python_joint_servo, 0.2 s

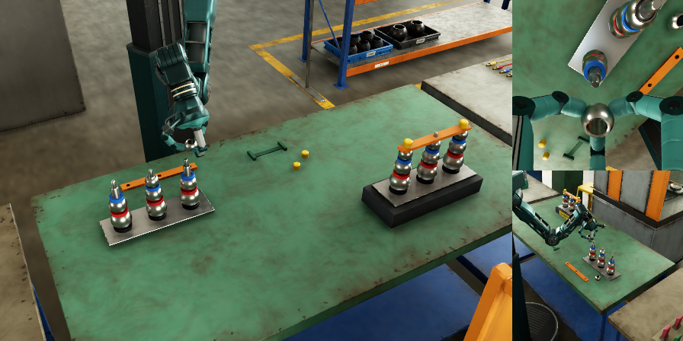R joints 60 32 110 25 -109 155, 340 -369 995, -2 0 -100, -94 34 2, 29, tips 0 -23 135, 20 11 135, -20 11 135. Torso joints 677. Base. Camera 1148 -1167 1806, -47 63 -62, 80 60 0
arm.servo_j([1.049, 0.561, 1.928, 0.435, -1.903, 2.710])
arm.gripper.move(0.029)
arm.move_thumb(0.000, -0.023, 0.135)
arm.move_index(0.020, 0.011, 0.135)
arm.move_middle(-0.020, 0.011, 0.135)
torso.move(0.677)
base.move(0.000, 0.000, 0.000)

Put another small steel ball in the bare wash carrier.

arm.servo_j([1.058, 0.625, 1.872, 0.386, -1.870, 2.774])
arm.gripper.move(0.015)
arm.move_thumb(0.000, -0.018, 0.133)
arm.move_index(0.013, 0.008, 0.132)
arm.move_middle(-0.013, 0.007, 0.132)
